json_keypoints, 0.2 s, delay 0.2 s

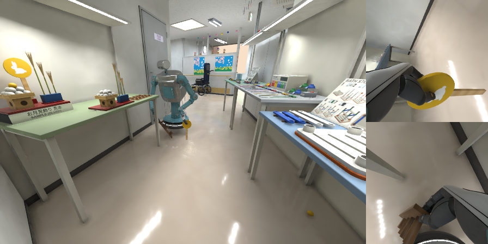R 379 -69 299, -34 69 -65, 38 -53 -76, 7, tips 14 33 124, 20 54 125, 5 55 125. L 338 381 337, -22 43 -88, -87 -49 -2, 4, tips 15 -34 125, 21 -53 126, 5 -54 125. Base. Camera 1866 1159 1036, -82 -45 -37, -47 88 -1
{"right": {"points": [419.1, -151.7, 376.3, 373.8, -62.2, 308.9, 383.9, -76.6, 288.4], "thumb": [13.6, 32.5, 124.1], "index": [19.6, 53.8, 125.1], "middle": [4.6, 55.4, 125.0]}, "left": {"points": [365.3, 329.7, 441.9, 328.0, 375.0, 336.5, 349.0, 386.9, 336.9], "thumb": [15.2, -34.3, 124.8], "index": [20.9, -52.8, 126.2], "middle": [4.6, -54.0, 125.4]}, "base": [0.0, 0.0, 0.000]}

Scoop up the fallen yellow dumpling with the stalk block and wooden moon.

{"right": {"points": [434.0, -156.2, 400.4, 387.3, -79.3, 320.4, 397.5, -89.9, 306.8], "thumb": [18.9, 64.6, 109.1], "index": [19.7, 34.6, 116.1], "middle": [4.5, 46.4, 121.4]}, "left": {"points": [365.3, 329.7, 442.2, 329.8, 376.0, 336.8, 347.2, 385.8, 337.2], "thumb": [15.9, -50.3, 119.7], "index": [20.0, -41.1, 121.4], "middle": [4.2, -49.5, 123.6]}, "base": [0.2, 0.0, 0.000]}
